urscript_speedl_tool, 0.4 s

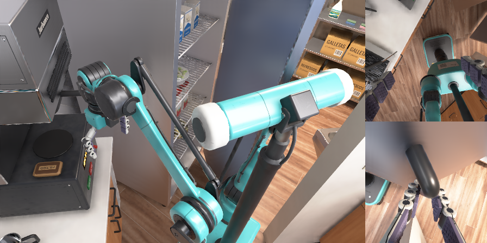R 538 897 957, -45 87 21, 44 1 90, 19. L -191 642 517, 0 100 0, 61 0 80, 116. Camera 2136, 4 71 70, 100 -6 0

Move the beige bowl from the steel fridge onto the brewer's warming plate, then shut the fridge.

speedl(in_tool([-0.091, 0.094, -0.052, 0.13, 0.00, -0.22]), a=5) # right
rq_move(230) # right
speedl(in_tool([0.000, 0.000, 0.000, 0.00, 0.00, 0.00]), a=5) # left
rq_move(0) # left
